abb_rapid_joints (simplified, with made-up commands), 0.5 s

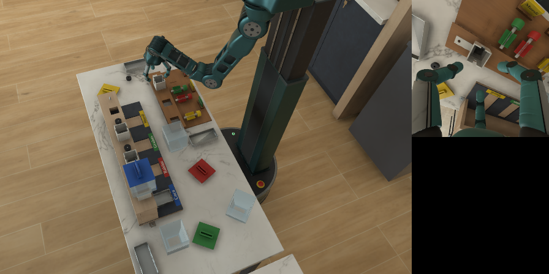R joints 35 15 106 -31 -95 -136, 378 -281 134, 0 0 -100, 0 100 0, 75, tips 0 -46 153, 40 23 153, -40 23 153. Torso joints 684. Base. Camera 667 850 1347, -26 -49 -83, -92 38 6
MoveAbsJ [35.4,15.1,106.4,-31.3,-94.7,-135.8], v10, fine, tool0;
g_MoveTo 74.9;
Set_thumb [0.0,-45.8,152.8];
Set_index [39.7,22.9,152.9];
Set_middle [-39.5,22.8,152.6];
Set_torso [684.2];
Set_base [0.0,0.0,0.0];

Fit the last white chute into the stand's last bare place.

MoveAbsJ [39.0,12.9,104.2,-29.7,-88.8,-136.9], v80, fine, tool0;
g_MoveTo 75.0;
Set_thumb [0.0,-46.0,152.8];
Set_index [39.8,23.5,152.9];
Set_middle [-39.7,23.4,152.6];
